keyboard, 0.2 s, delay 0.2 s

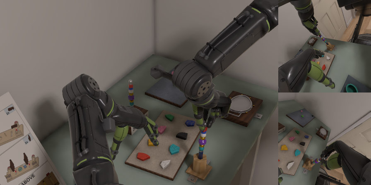R 145 619 735, 0 100 -1, 61 1 79, 3, tips 15 37 124, 23 55 125, 6 56 125, -10 42 61, -21 40 55. L -34 653 688, 2 100 -1, -90 1 -43, 96, tips 15 12 123, 21 -106 124, 4 -106 125, -13 -107 122, -28 -104 102. Base. Camera 789, -2 57 82, 100 3 0

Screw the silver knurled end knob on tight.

R> q13 z10 thumb 0 -5 0 index 0 5 0 middle 0 6 1
